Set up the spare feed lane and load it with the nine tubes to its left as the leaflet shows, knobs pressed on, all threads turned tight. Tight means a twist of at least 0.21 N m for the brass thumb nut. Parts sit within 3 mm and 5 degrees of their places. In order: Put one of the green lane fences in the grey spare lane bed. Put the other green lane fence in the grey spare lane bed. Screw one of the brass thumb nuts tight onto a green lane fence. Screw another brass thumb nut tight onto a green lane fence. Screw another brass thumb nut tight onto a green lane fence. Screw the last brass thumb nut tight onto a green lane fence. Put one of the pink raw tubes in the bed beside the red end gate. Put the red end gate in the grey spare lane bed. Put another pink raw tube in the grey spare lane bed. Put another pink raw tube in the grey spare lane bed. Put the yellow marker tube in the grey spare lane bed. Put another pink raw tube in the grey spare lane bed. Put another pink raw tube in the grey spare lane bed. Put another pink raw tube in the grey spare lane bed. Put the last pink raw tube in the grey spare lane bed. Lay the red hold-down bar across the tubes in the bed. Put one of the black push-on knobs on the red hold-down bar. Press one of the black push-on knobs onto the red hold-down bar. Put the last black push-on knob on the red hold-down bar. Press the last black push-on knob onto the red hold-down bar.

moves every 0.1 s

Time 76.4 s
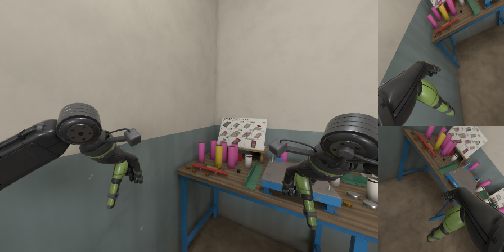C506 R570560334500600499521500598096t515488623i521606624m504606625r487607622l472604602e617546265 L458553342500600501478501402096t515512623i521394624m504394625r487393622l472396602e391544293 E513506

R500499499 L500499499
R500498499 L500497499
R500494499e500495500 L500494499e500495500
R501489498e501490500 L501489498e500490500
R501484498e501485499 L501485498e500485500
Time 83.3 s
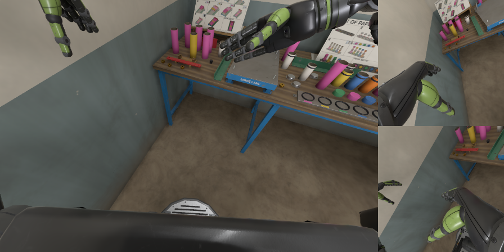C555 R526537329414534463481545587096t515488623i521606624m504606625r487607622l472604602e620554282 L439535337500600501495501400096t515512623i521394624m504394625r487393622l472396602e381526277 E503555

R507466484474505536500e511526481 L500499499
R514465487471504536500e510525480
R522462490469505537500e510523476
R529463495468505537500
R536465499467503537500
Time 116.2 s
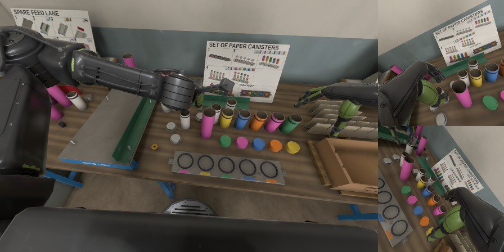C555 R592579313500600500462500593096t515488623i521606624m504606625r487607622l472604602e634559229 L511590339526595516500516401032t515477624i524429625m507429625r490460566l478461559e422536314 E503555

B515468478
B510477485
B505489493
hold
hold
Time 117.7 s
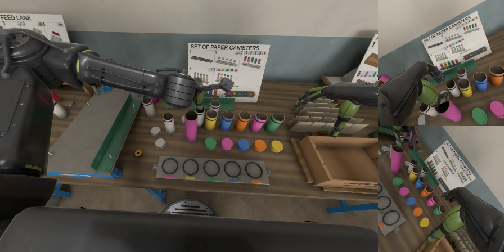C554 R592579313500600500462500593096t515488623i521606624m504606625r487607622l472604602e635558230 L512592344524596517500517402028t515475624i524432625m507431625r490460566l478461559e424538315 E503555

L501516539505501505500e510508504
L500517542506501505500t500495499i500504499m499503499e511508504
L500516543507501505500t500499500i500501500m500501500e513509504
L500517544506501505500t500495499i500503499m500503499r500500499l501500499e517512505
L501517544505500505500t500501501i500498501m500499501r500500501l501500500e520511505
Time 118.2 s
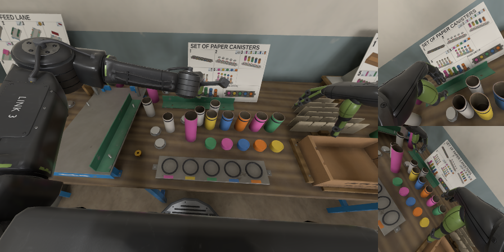C555 R592579313500600500462500593096t515488623i521606624m504606625r487607622l472604602e634559230 L513602368515596526496527404019t515470623i524436625m506436625r490460566l479461559e431543317 E503555

L501517544503500505500t500497500i500502500m500502500r500500499
L501520543501499505500t500502501i500498501m500499501r500500501
L501520543500498505500i500499500m500499500
L501523540500498504500
L501528534500498503500e532522499
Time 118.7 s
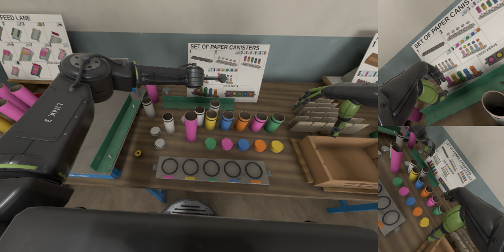C555 R592579313500600500462500593096t515488623i521606624m504606625r487607622l472604602e634559229 L514613392505596527495527404021t515471624i524435626m506435625r490460566l479461559e444552319 E503555

L500533527500499503500e532525497
L500530515e523523496
L499524504
L499513499
hold
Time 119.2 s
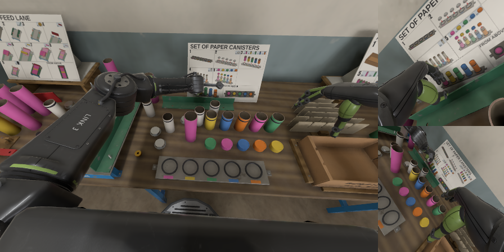C555 R592579313500600500462500593096t515488623i521606624m504606625r487607622l472604602e634559229 L514628400502597526495526404021t515471624i524435625m506435625r490460566l479461559e454562317 E503555

hold
hold
L500508499t500495500i500505500m500505500
L500518499
L500522498t500495500i500506500m500505500
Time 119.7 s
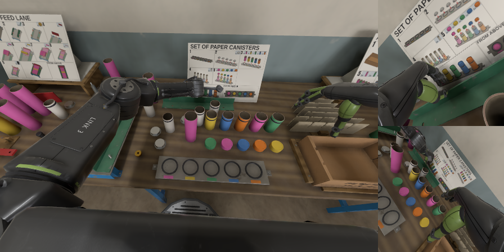C555 R592579313500600500462500593096t515488623i521606624m504606625r487607622l472604602e634559229 L514633400502596526495526404013t515467624i524439626m506439625r490460566l479461559e456565317 E503555

R499499499 L500522498t500496500i500506500m500505500e509522494
L500522498t500496500i500506500m500505500e509524492
L499519498t499496500i500506500m500505500e508521492
L499510498t499495500i500506500m500505500e506513495
L499503498500500500500t499500500i500501499m500505500
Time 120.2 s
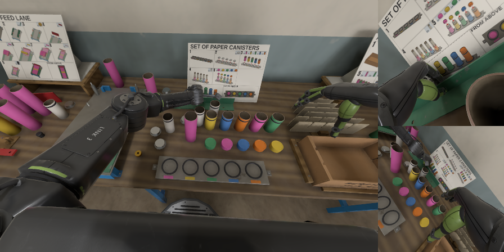C555 R592579313500600500462500593096t515488623i521606624m504606625r487607622l472604602e634559229 L514642400502596526496526404002t515462625i524446627m506445626r490460566l479461559e459575314 E503555

Lt502486495i498509496m499506496r500500498l500500499
Lt504472486i496515492m499512492r500500497l500500498
Lt506462478i494520490m498517488r500500497l501500497
Lt506464479i494520490r500500497
Li493521490r500500497l501499497
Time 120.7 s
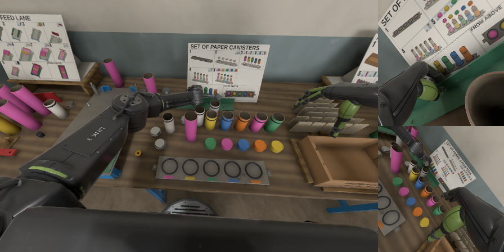C555 R592579313500600500462500593096t515488623i521606624m504606625r487607622l472604602e634559229 L514643399502597526496526404000t515459623i526447625m507447625r490460563l479461557e459575313 E503555

Lm497518490r500500497
Lm497518489r500500497l500500498
Lt506465480r500500497l500500498
hold
hold
L499497499i494521489r500499498l500499499
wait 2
Lr500503501l500500499
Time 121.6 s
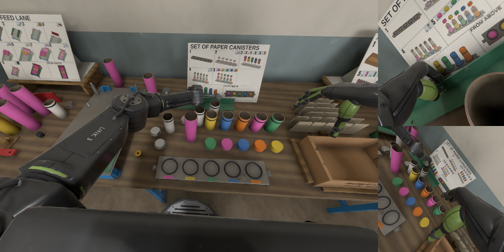C555 R592579313500600500462500593096t515488623i521606624m504606625r487607622l472604602e634559229 L515643399502597526495526404000t515459623i524447626m507447625r491459557l479459552e459575313 E503555

hold
hold
hold
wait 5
L499488499
L499478499e491495503
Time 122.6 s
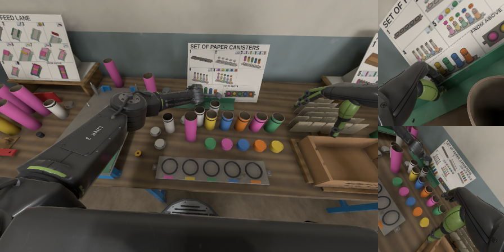C555 R592579313500600500462500593096t515488623i521606624m504606625r487607622l472604602e634559229 L515641399502597526496526404000t515460624i524447626m507447625r491462558l478460551e458574314 E503555

L500469501500501500500
L503463502499502499500
L508455504497505498500
L511453505495508497500
L511451504494512497500
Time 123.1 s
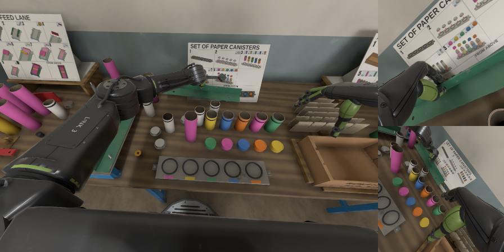C555 R592579313500600500462500593096t515488623i521606624m504606625r487607622l472604602e634559229 L518621401506597522489523403000t515460624i524448625m507447624r491462558l478460551e454565317 E503555

L508451500493515498500
L501456492494516498500e488478505
L494464485494517498500e479483504
L489471479494517499500e474489502
L485477475495518500500e470493500
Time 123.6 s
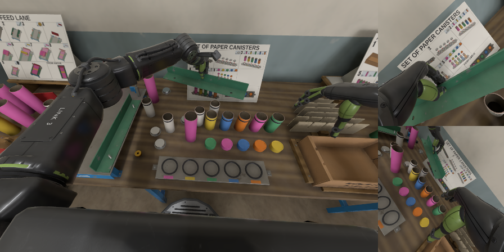C555 R592579313500600500462500593096t515488623i521606624m504606625r487607622l472604602e634559229 L519601396514599508461512409000t515460624i524448625m507447624r491462558l478460551e445555318 E503555

L482481472496518500500e468494499
L480484469496518501500e468497497
L479488467496518501500e470499496
L478490467496518501500e471501494
L477491466496518502500e473502493
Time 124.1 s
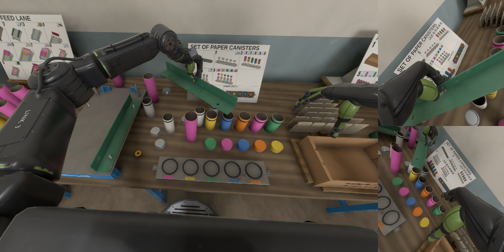C555 R592580313500600500462500593096t515488623i521606624m504606625r487607622l472604602e634559229 L508593378512599496430506429000t514460624i524448625m507447624r491462558l478460551e426554316 E503555

L476493466496518502500e474502492
L476494466497518502500e476501492
L476495467497518502500e477500491
L478494468498518502500e481501492
L478496470499518503500e483502492
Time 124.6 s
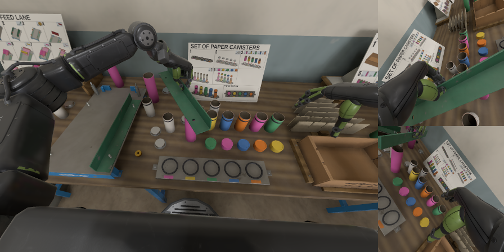C555 R593579313500600500462500593096t515488623i521606624m504606625r487607622l472604602e635559229 L496590361506599491410501457000t514460624i524448625m507447624r491462558l478460551e412554311 E503555

L480496473499518503500
L481498476499517503500
L483499479500517503500
L485500483500516503500
L488501487500514503500
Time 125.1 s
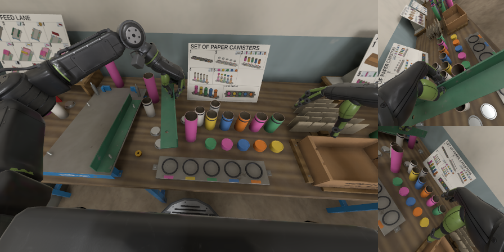C555 R593579313500600500462500593096t515488623i521606624m504606625r487607622l472604602e635559229 L487590350498600491401497487000t514460624i524448625m507447624r491462558l478460551e406555308 E503555

L491502491499511503500
L493502495499508502500
L494501497499506501500
L496500498499504501500
hold
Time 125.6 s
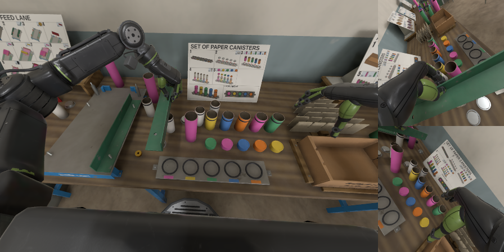C555 R593579313500600500462500593096t515488623i521606624m504606625r487607622l472604602e635559229 L484592349494599490400494499000t514460624i524448625m507447624r491462558l478460551e407556308 E503555

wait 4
L499498498
hold
hold
L499498499
hold
hold
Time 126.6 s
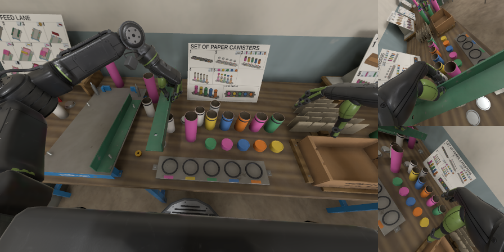C555 R593579313500600500462500593096t515488623i521606624m504606625r487607622l472604602e635559229 L484592348494599490400494499000t514460624i524448625m507447624r491462558l478460551e407556308 E503555

B497506500
B491516500
B485527499
B480537499
B476546500
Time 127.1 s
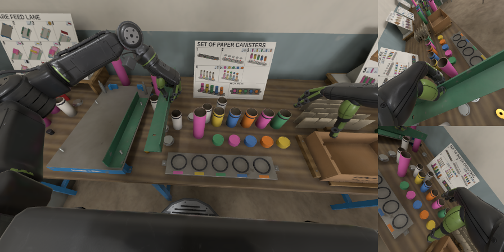C555 R591579312500600500462500592096t515488623i521606624m504606625r487607622l472604602e636559230 L483592348494599490400494499000t514460624i524448625m507447624r491462558l478460551e407556308 E503555

B473552500
B471554499
B470555499
B471554499
B473550500
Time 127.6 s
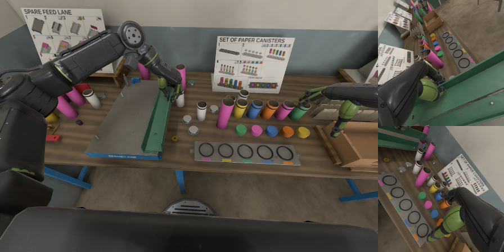C555 R593579313500600500462500593096t515488623i521606624m504606625r487607622l472604602e635559229 L484592348494599490400494499000t514460624i524448625m507447624r491462558l478460551e407556308 E503555

B476544500
B481536500
B486526499
B492515499
B498507500
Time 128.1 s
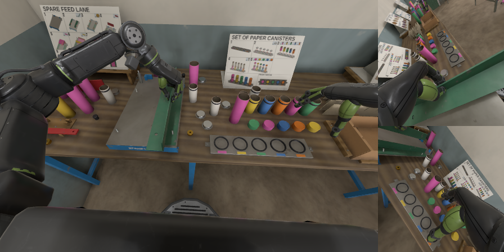C554 R593579314501600500462500593096t515488623i521606624m504606625r487607622l472604602e637559230 L485592349494599490400494499000t514460624i524448625m507447624r491462558l478460551e409556309 E503555

L504498500 B502510500
B504521500
B506534499
B508545500
B509553500
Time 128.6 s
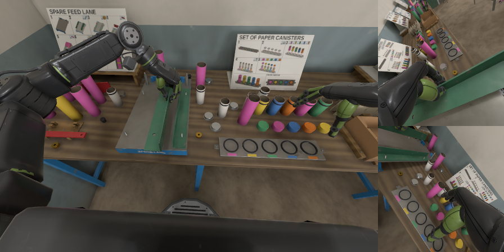C555 R591579313500600500462500592096t515488623i521606624m504606625r487607622l472604602e636558229 L482592349494599490400494499000t514460624i524448625m507447624r491462558l478460551e407557307 E503555

B510558499
B510560499
B510558499
B509554499
B508547499
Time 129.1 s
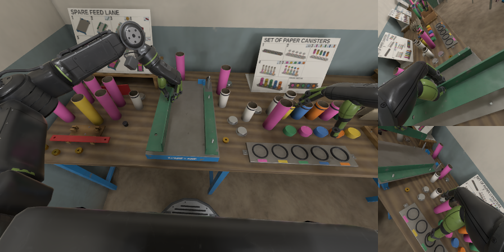C555 R593579313500600500462500593096t515488623i521606624m504606625r487607622l472604602e638559228 L484592348494599490400494499000t514460624i524448625m507447624r491462558l478460551e410556307 E503555

B507539500
B505527500
B503514500
hold
hold
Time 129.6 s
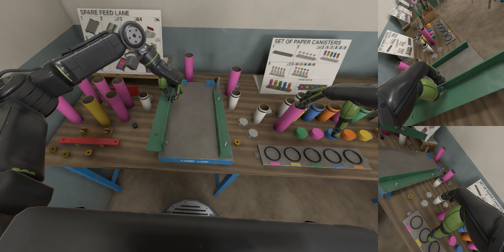C555 R593579313500600500462500593096t515488623i521606624m504606625r487607622l472604602e636560228 L485592348494599490400494499000t514460624i524448625m507447624r491462558l478460551e408556308 E503555

hold
hold
hold
hold
hold
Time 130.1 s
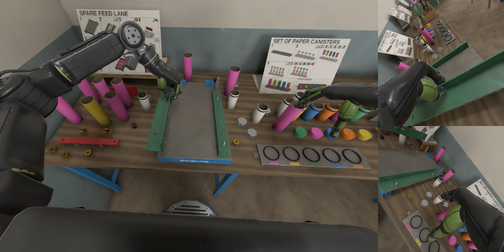C555 R593579313500600500462500592096t515488623i521606624m504606625r487607622l472604602e635559229 L484592348494599490400494499000t514460624i524448625m507447624r491462558l478460551e407556308 E503555

hold
hold
hold
L500504503500500501500
L500512507501500502500
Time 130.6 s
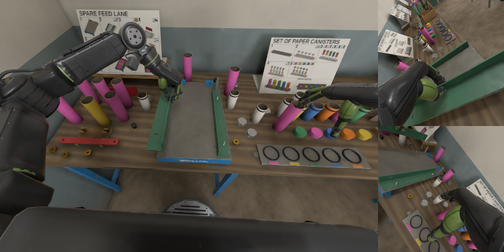C555 R593579313500600500462500593096t515488623i521606624m504606625r487607622l472604602e635559229 L484593349493599490400493499000t514460624i524448625m507447624r491462558l478460551e407557308 E503555

L501518511502500503500
L501520514502500503500
L501522516501500501500
L499524517500500498500
L498523514500500497500
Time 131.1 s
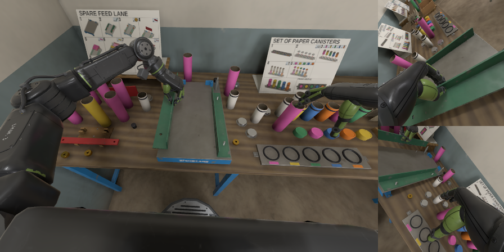C555 R593579313500600500462500593096t515488623i521606624m504606625r487607622l472604602e634559229 L485606357492599491400491499000t514460624i524448625m507447624r491462558l478460551e413562310 E503555

L498521509500499497500
L499517503
L499512500
L499505498
hold
